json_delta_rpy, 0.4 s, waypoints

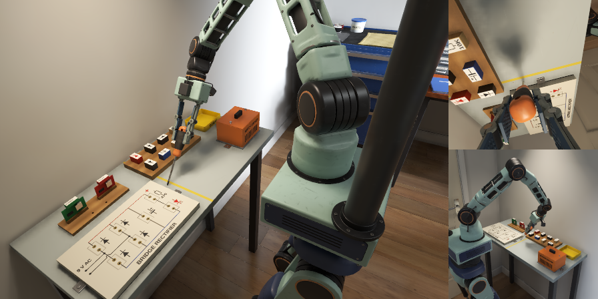R 480 -33 141, 0 53 -85, -100 -1 -1, 33. Base. Camera -75 551 655, 45 -67 -59, -85 -53 -4

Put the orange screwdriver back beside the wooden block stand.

{"arm": {"position": {"x": 0.2, "y": -42.5, "z": -44.2}, "rotation": {"roll": -1.7, "pitch": -0.3, "yaw": 0.1}, "grip": 0.22}, "base": {"forward": 0.2, "left": 0.0, "turn_left": 0.0}}
